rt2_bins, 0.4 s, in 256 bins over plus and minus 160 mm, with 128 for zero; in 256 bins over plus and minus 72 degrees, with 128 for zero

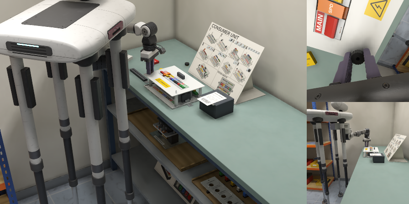R 477 -161 91, 0 0 -100, -99 13 0, 23. Base. Camera -1425 -893 1077, 81 31 -50, 34 -94 -3

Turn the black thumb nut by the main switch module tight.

0 129 128 128 128 128 42 223 128 128 128
